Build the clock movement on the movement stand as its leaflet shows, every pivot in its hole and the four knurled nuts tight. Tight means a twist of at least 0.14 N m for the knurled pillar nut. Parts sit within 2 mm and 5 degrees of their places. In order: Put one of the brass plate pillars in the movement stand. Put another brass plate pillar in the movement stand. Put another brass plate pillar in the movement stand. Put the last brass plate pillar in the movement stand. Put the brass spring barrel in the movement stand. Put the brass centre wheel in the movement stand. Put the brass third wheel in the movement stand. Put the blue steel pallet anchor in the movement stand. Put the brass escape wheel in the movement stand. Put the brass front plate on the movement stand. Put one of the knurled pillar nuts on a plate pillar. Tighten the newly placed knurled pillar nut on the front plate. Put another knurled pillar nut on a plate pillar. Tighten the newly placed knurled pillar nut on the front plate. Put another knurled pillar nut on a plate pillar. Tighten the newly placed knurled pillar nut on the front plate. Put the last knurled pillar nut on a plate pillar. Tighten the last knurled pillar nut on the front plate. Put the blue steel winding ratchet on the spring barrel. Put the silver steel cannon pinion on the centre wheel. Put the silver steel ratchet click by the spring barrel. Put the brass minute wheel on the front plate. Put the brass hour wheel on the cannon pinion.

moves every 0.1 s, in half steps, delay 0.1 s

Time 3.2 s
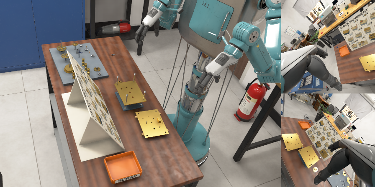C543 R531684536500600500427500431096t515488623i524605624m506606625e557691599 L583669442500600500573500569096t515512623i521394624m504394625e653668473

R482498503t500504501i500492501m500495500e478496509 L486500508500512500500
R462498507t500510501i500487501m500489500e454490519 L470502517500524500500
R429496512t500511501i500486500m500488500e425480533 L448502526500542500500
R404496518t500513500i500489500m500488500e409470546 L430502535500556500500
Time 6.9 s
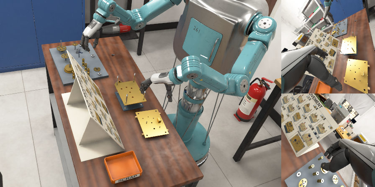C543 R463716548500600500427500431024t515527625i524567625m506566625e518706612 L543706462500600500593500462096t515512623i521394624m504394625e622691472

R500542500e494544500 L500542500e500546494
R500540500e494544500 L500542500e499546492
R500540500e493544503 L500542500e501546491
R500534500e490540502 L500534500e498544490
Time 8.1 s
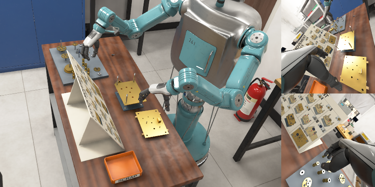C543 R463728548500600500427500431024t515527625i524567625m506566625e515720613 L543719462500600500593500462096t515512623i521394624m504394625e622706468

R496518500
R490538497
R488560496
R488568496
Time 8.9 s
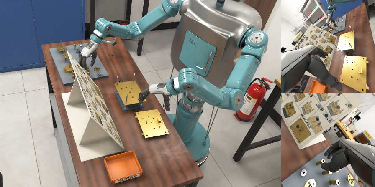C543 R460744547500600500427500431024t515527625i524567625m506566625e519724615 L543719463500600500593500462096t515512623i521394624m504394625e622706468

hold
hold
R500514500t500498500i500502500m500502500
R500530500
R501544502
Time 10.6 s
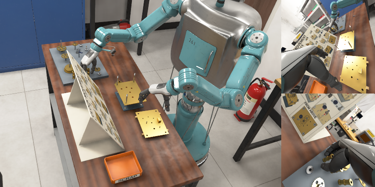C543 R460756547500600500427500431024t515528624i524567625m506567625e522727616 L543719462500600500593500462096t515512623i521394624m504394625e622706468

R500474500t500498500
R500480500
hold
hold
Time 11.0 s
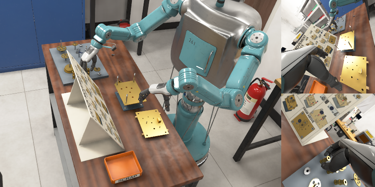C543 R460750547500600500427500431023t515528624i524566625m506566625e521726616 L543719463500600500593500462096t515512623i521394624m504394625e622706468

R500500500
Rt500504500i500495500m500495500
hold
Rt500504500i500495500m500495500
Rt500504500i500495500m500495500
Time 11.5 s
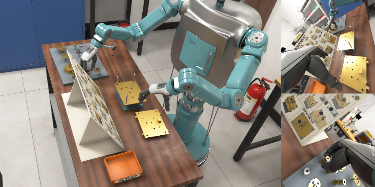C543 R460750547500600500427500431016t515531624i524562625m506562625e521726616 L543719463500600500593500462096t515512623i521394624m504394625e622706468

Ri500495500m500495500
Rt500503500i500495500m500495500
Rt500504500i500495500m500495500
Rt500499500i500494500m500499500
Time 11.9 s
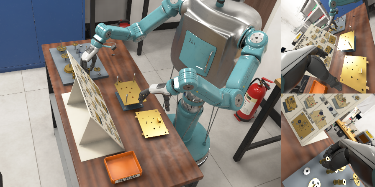C543 R460750547500600500427500431008t515534624i524557626m506557626e521726616 L543719463500600500593500462096t515512623i521394624m504394625e622706468

Rt500502499i499498499m500498499
Rt500507498i499498498m500497498
Rt501507498
Rt501505499i500499500m500498499
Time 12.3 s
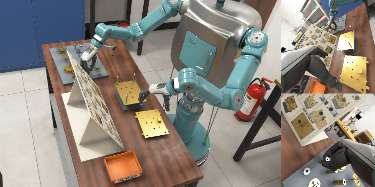C543 R460750547500600500427500431006t515534624i524555625m507556625e521726616 L543719463500600500593500462096t515512623i521394624m504394625e622706468

hold
R500494500t500504499i499498499
R500488500
R500482500
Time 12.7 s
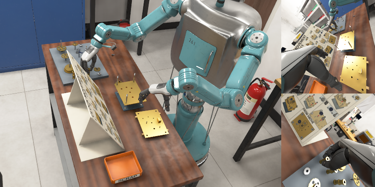C543 R460749547500600500427500431007t516534624i524556625m507556625e521726616 L543719463500600500593500462096t515512623i521394624m504394625e622706468

R500480500
R500482500
hold
hold
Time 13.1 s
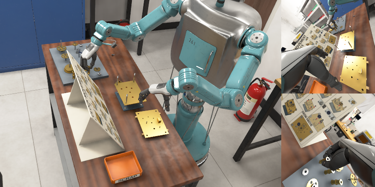C543 R460746547500600500427500431007t516534624i524556625m507556625e520725615 L543719463500600500593500462096t515512623i521394624m504394625e622706468

hold
R508492493
R518484480
R537478459
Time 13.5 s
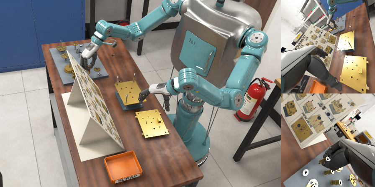C543 R463744544500600500427500431007t516534624i524556625m507556625e520725614 L543719463500600500593500462096t515512623i521394624m504394625e622706468

R554474441
R563470431
R565470426502500499500
R567470425t499505498
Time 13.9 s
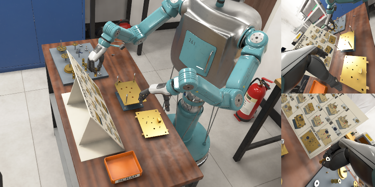C543 R476738530500600501427501432007t516534624i524556625m507556625e521726604 L543719463500600500593500462096t515512623i521394624m504394625e622706468

R567470425t499506498m499497498
R567470427
R567470427t500505499
R568470424i500497499m500497499e499476444
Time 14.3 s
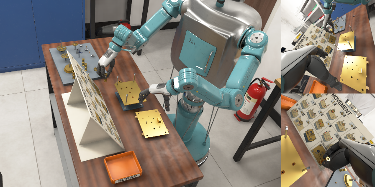C543 R491731514500600501427501432006t515535624i524556625m506556625e524724590 L543719463500600500593500462096t515512623i521394624m504394625e622706468

R568470424e481460454
R567470425e475450456
R566470428e480446452
R563474431e488446451
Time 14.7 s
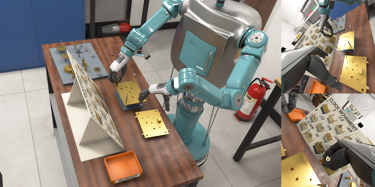C543 R503726500500600501427501432006t515535624i524556625m506556625e520714580 L543719463500600500593500462096t515512623i521394624m504394625e622706468

R557480438e494452453
R540492455499498498500e500468468
R524504475e501484482
R511504489
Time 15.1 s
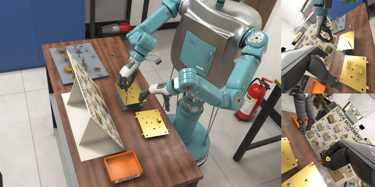C543 R513724490501600501428501431006t515535624i524556625m506556625e520707573 L543719462500600500593500462096t515512623i521394624m504394625e622706468

hold
hold
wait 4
R498502501
hold
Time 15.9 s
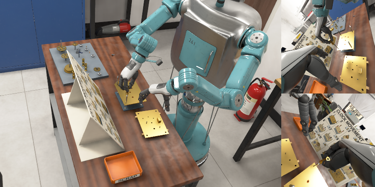C543 R513724490501600501428501431006t515535624i524556625m506556625e520707573 L543719463500600500593500462096t515512623i521394624m504394625e622706468

hold
hold
R502502504
R502504506e492496506
R502504506e492494506
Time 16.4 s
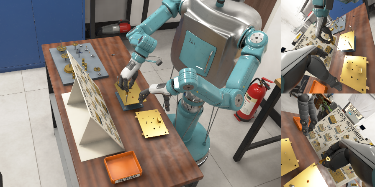C543 R513725491501600501428501431006t515535624i524556625m506556625e519707573 L543719462500600500593500462096t515512623i521394624m504394625e622706468

R501500502
hold
hold
hold
Re494490500
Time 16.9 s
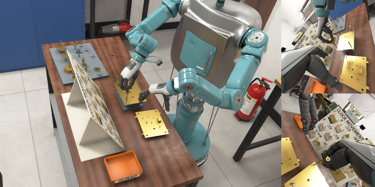C543 R513725491501600501428501431006t515535624i524556625m506556625e519706574 L543719462500600500593500462096t515512623i521394624m504394625e622706468

R502500499
hold
hold
Rt501505498
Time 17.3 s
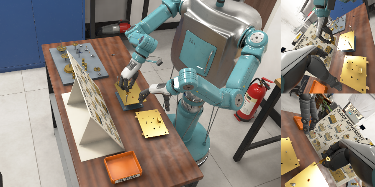C543 R513725491501600501428501431006t515535624i524556625m506556625e518705574 L543719463500600500593500462096t515512623i521394624m504394625e622706468

hold
R500504500e494496500
R500510500e493494503
R499512498504500500500e494490500
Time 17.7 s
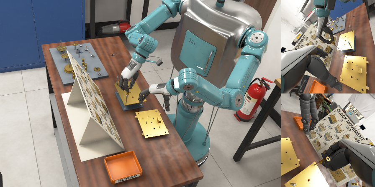C543 R513726491501600501428501431006t515535623i524556625m506556625e517705575 L543719463500600500593500462096t515512623i521394624m504394625e622706468

R499510498506500500500e496488495
R499506498e496492495
R499502498e499496498
Ri499498500
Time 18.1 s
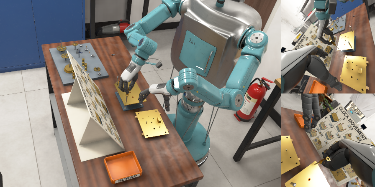C543 R513728491501600504428503431006t515535623i524556625m506556625e517703574 L543719462500600500593500462096t515512623i521394624m504394625e622706468

hold
Rt501504499
Ri499497499
R500508500
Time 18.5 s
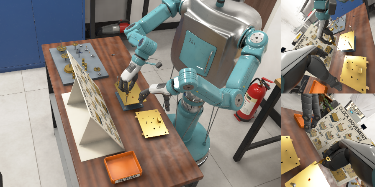C543 R513728491501600504428503431006t516535624i524556626m506556625e517703574 L543719462500600500593500462096t515512623i521394624m504394625e622706468

R501522502498500501500t500503500i499498499
R501538502496500502500m500498499
R501554502497500503500t500504499
R501554502497500503500t500506498
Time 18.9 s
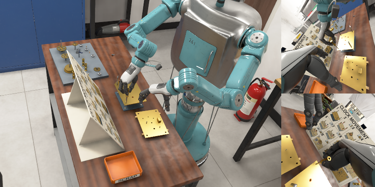C543 R513733491500600502428502431007t516534624i523556625m506555625e518707576 L543719463500600500593500462096t515512623i521394624m504394625e622706468

R501538502
R501522502t499504499i500498499
R500510500
Rt499503499
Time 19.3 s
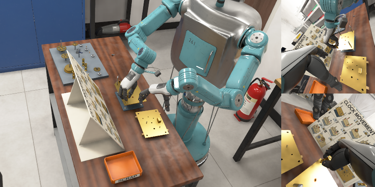C543 R513741491499600501428500431006t516535624i524556625m506556625e519710578 L543719463500600500593500462096t515512623i521394624m504394625e622706468

hold
hold
hold
R500506500
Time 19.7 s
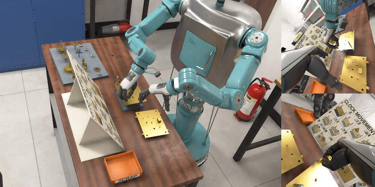C543 R513741491499600501428500431006t515534624i524556625m506556625e519710578 L543719462500600500593500462096t515512623i521394624m504394625e622706468

R500510500498500501500
R498512501
R497512499
hold
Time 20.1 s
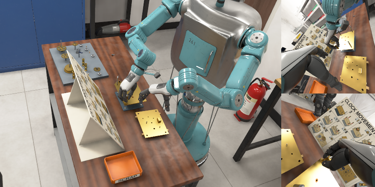C543 R513743491498600500428499431007t515534624i524556625m506555625e519711579 L543719463500600500593500462096t515512623i521394624m504394625e622706468

R500504500
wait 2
Rt500502500i500499500m500499500
Rt500499500i500499500m500499500
Ri500501500m500501500
Rt500498500i500502500m500502500
Rt500498500i500503500m500503500
Rt500497500i500503500m500503500
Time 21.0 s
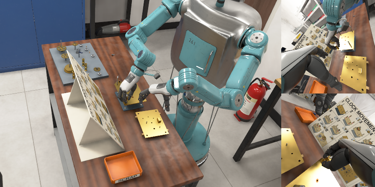C543 R513743491498600500428499431011t515532624i524558625m506557625e519711579 L543719463500600500593500462096t515512623i521394624m504394625e622706468

Rt500495500i500508500m500509500
Rt500497500
Rt500498500
hold
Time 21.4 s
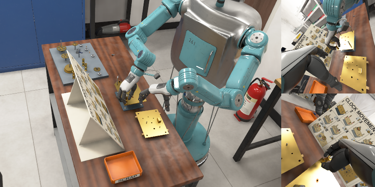C543 R513743491498600500428499431022t515528624i524565625m506566625e519711579 L543719463500600500593500462096t515512623i521394624m504394625e622706468

Ri500501500
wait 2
R500484500
R499466503
R486444514
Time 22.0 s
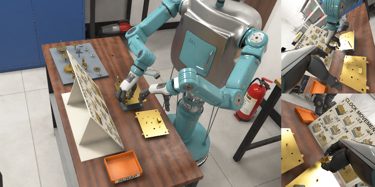C543 R513741491499600500428499431023t515528624i524566625m506566625e518710578 L543719463500600500593500462096t515512623i521394624m504394625e622706468

R472434531e468472517
R453446554e461476542
R441468572e459488564
R433488579
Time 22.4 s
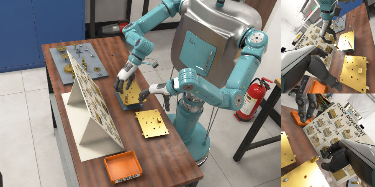C543 R504729501498600500428499431024t515528624i524566625m506566625e511706587 L543719462500600500593500462096t515512623i521394624m504394625e622706468

R431502580
R429506581
R430508583
R430508583
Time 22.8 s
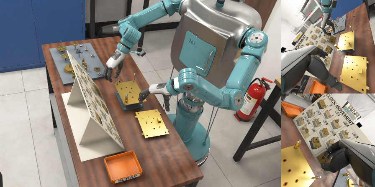C543 R489730519498600500428499431024t515528624i524566625m506566625e506706605 L543719463500600500593500462096t515512623i521394624m504394625e622706468

R431508580501502497500
R431508580
R431510580e496478580
R429510581500500500500
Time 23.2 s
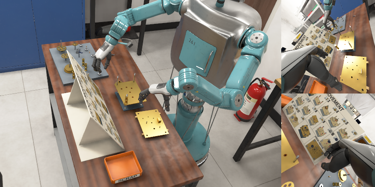C543 R474732536500600501427500431024t515528624i524566625m506566625e504703622 L543719462500600500593500462096t515512623i521394624m504394625e622706468

R431510580
R434516577
R440522570
R452532556
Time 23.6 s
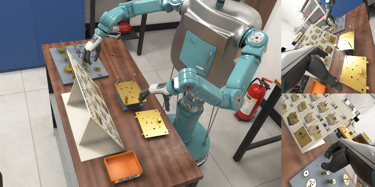C543 R460735552500600500427500431024t515528624i524566625m506566625e505699635 L543719463500600500593500462096t515512623i521394624m504394625e622706468

R465538540500500500500
R479538524
R490532513
R498520505
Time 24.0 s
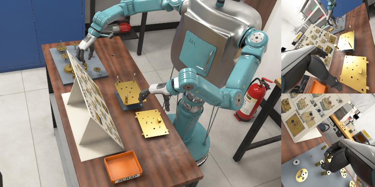C543 R455742557500600500427500431024t515528624i524566625m506566625e506700639 L543719463500600500593500462096t515512623i521394624m504394625e622706468

R500508500
hold
hold
R502512499
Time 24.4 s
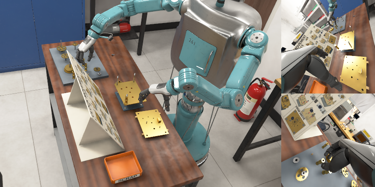C543 R455744558500600500427500431024t515528624i524566625m506566625e507700639 L543719462500600500593500462096t515512623i521394624m504394625e622706468

R504524498
R502530499
R500526500
R500516500
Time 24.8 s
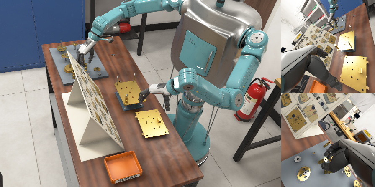C543 R455748558500600500427500431024t515528624i524566625m506566625e507702638 L543719463500600500593500462096t515512623i521394624m504394625e622706468

hold
hold
Rt500502500i500498500m500497500
Rt500505500i500495500m500495500
hold
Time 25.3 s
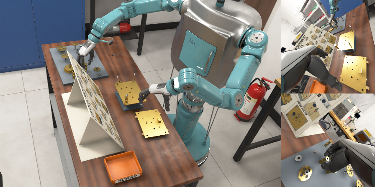C543 R455750558500600500427500431017t515531624i524563625m506563625e507702638 L543719463500600500593500462096t515512623i521394624m504394625e622706468

Rt500504500i500495500m500495500
Rt500504500i500495500m500495500
Ri500495500m500495500
Rt500504500i500495500m500495500
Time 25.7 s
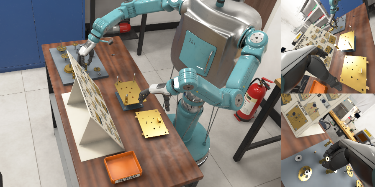C543 R455750558500600500427500431009t515534624i524558625m506558625e507702638 L543719463500600500593500462096t515512623i521394624m504394625e622706468

R500502500t500499500i500495500m500499500
Rt500502499i499499499m500499499
Rt501506498i499498499m500498498
Ri499499499
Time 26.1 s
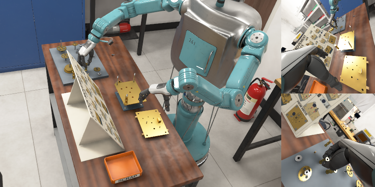C543 R455750558500600500427500431007t515534624i524556625m506557625e508702638 L543719463500600500593500462096t515512623i521394624m504394625e622706468

Rt501504499
hold
R500498500
R500492500t500504499m500498500
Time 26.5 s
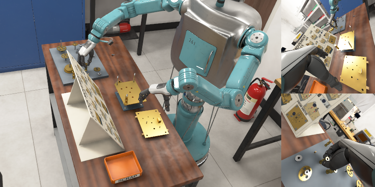C543 R455750558500600500427500431006t515535624i524556625m506557625e508702638 L543719463500600500593500462096t515512623i521394624m504394625e622706468

R500484500
R500478500
R500480500
R500488500
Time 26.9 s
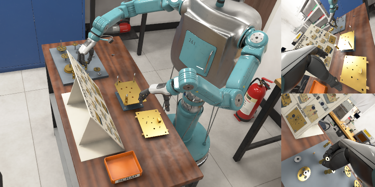C543 R455746558500600500427500431007t515535624i524557625m506557626e507701638 L543719463500600500593500462096t515512623i521394624m504394625e622706468

hold
R500498500
hold
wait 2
R500484500
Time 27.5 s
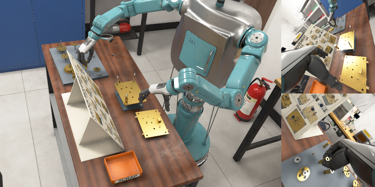C543 R455745558500600500427500431007t515535624i524557625m506557626e507701638 L543719463500600500593500462096t515512623i521394624m504394625e622706468

R500462500
R503430497
R511410491
R536412472
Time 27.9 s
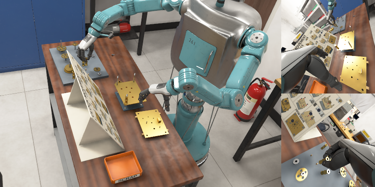C543 R456732557500600500427500431006t515535624i524557625m506557626e505697638 L543719463500600500593500462096t515512623i521394624m504394625e622706468

R564434455
R582460441t499504499m500498499e489502461
R587478434t499505499e489510453
R590490431m500497498e494518442
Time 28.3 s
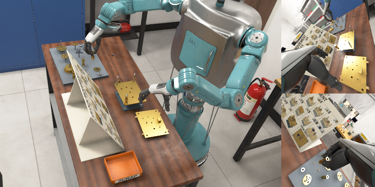C543 R470723547500600500427500431006t515535624i524556625m506557625e503697630 L543719462500600500593500462096t515512623i521394624m504394625e622706468

R592496430
R591498432
R591500432t500505498
R591500432
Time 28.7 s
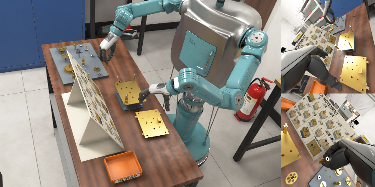C543 R489722533500600500427500431006t515535624i524556625m506557625e503702615 L543719463500600500593500462096t515512623i521394624m504394625e622706468

R593500432
R593498432
R593498432
R591498432e527502407
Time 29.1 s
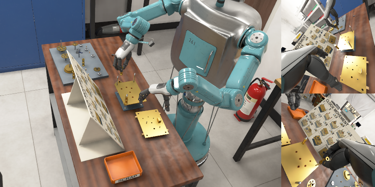C543 R509722519500600500427500431006t515535624i524556625m506557625e507705596 L543719463500600500593500462096t515512623i521394624m504394625e622706468

R591500432e532498409
R586500435
R578502442e534488425
R557508459e518480454
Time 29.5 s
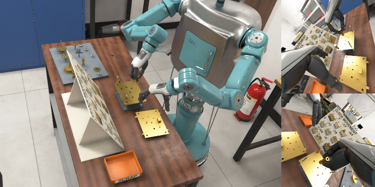C543 R530722503500600501427500431006t515535624i524556625m506557625e515704578 L543719462500600500593500462096t515512623i521394624m504394625e622706468

R531514476e504480477
R513512490e499488492
hold
hold
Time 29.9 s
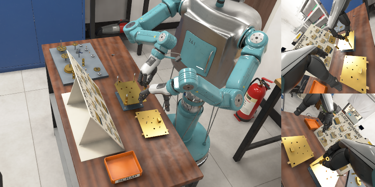C543 R534724500500600501427500431006t515535624i524556625m506557625e515701574 L543719463500600500593500462096t515512623i521394624m504394625e622706468

hold
R502502499
R502504499e496492500
hold
R500500500
